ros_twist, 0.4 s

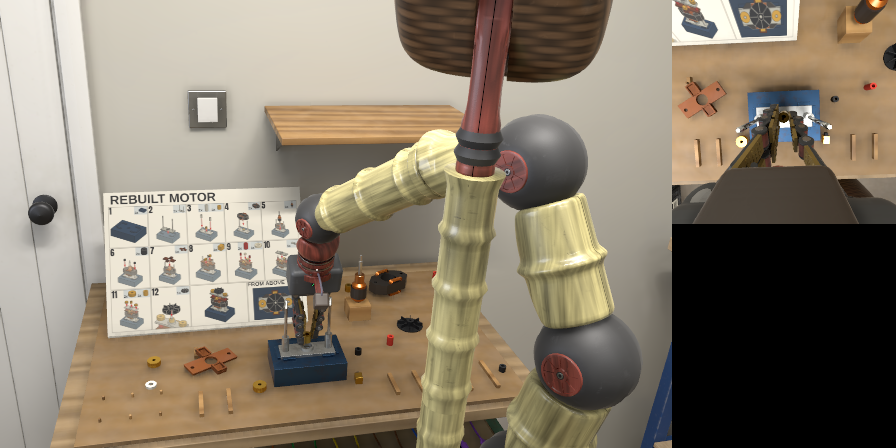R 523 101 100, 29 -7 -95, -21 -98 1, 15. Base. Camera -439 520 766, 83 -40 -39, -42 -91 5

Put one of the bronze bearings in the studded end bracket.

twist: {linear: {x: -0.006, y: 0.000, z: -0.023}, angular: {x: -0.02, y: -0.05, z: 0.00}}
gripper: {position: 0.009}
cmd_vel: {linear: {x: 0.000, y: 0.000}, angular: {z: 0.000}}
